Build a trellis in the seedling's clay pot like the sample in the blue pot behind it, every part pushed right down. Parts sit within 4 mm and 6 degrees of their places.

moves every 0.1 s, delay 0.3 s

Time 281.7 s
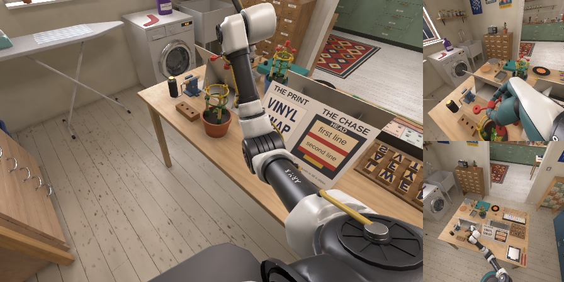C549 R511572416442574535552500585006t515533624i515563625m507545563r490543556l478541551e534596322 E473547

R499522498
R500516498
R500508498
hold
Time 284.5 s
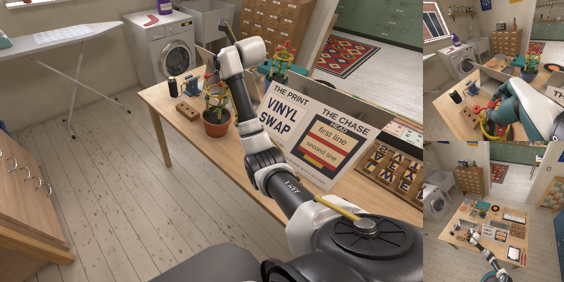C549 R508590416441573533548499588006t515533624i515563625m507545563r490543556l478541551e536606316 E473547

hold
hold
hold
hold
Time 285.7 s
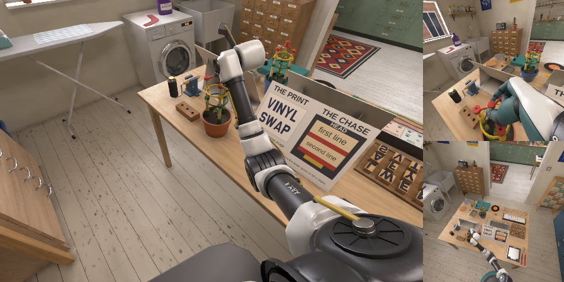C549 R508592416441573533548499588006t515533624i515563625m507545563r490543556l478541551e537607315 E473547

hold
hold
hold
hold
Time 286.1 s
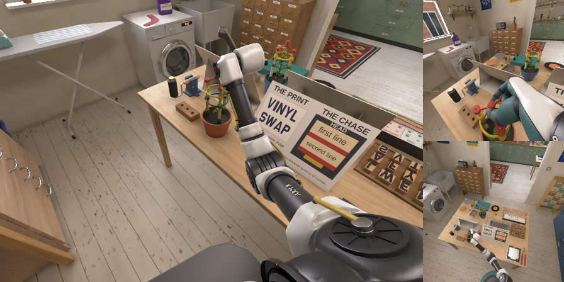C549 R508594416441573533548499588006t515533624i515563625m507545563r490543556l478541551e537608314 E473547

hold
Rt501504499i501496499
Rt501500500i500499500
Rt500498500i500502500
Rt500496500i500504500
Rt500490500i500509500m500500502r500499502l500499501
Rm500499505r500500504l501498505
Ri500504500m500500506r500499504l500499504
Rm500500506r500497504l500499503
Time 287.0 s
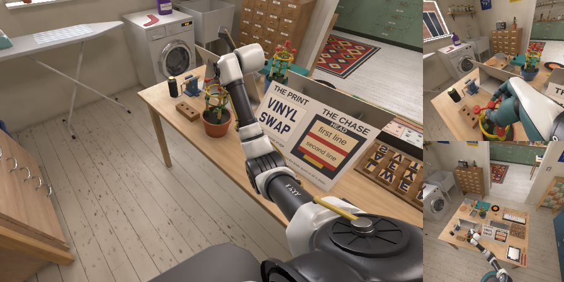C549 R508594416441573533548499588011t515529624i516566625m507545563r490543556l478541551e537608315 E473547

R499494499m500500505r500498504l501499504
R499487499m500499504r500499505
R499479498l501500503
R500473498m500500502
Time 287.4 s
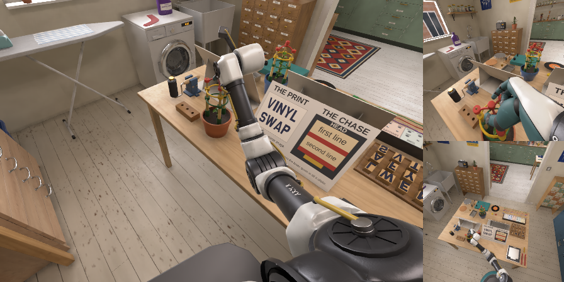C549 R508593416441573533548499588022t515522624i515572625m507544571r490540561l478539555e537607315 E473547

R506468500l500500501
R518465503499500499500
R532468505
R543475507498500498500
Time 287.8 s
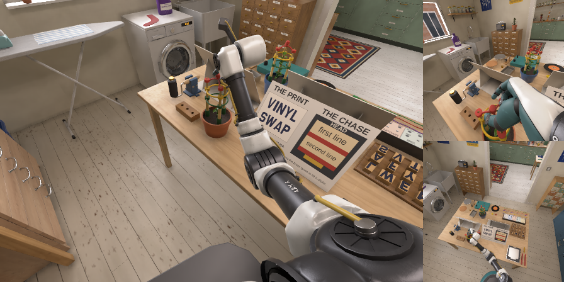C549 R508585416441573533548499588022t515521624i515572625m507544574r490540566l479539559e536603318 E473547

R546483507
R542485506499500498500
R533488505499501498500
R522490503
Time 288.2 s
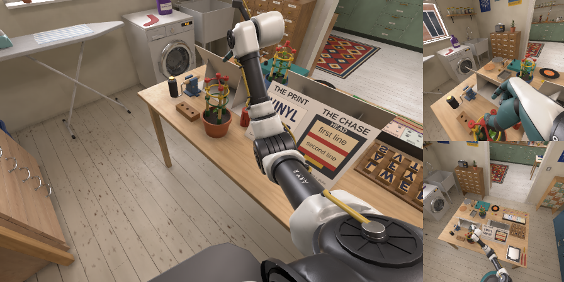C549 R522575419442575532548500588022t515521624i515572625m507544574r490540566l479539559e547594323 E473547

R512494501
R505497499
hold
hold
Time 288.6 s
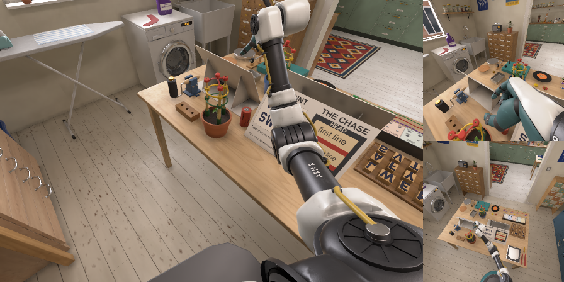C549 R534571421444577531549501587022t515521624i515572625m507544574r490540566l479539559e553589325 E473547

hold
hold
hold
hold
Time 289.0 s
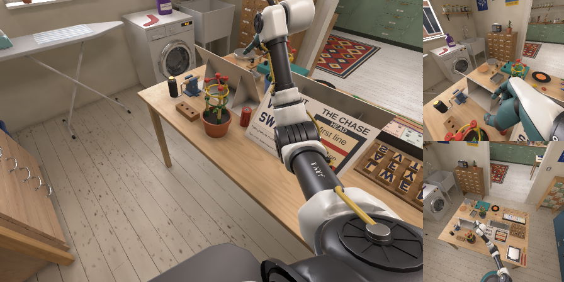C549 R535571422444577531549501587022t515521624i515572625m507544574r490540566l479539559e553589324 E473547

hold
hold
hold
hold
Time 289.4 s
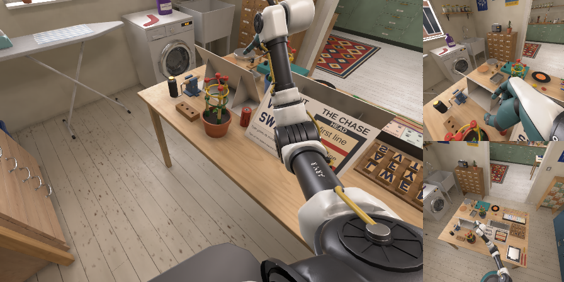C549 R535571422444577531549500587022t515521624i515572625m507544574r490540566l479539559e553589324 E473547

hold
hold
hold
hold
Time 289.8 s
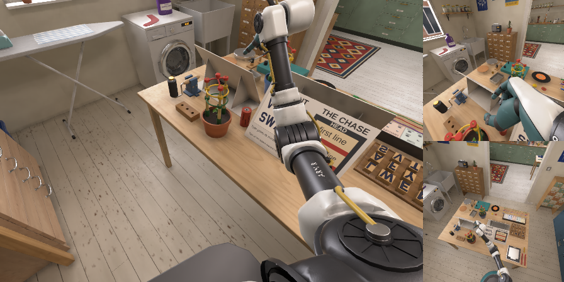C549 R535571422444577531549500587022t515521624i515572625m507544574r490540566l479539559e553589324 E473547

done
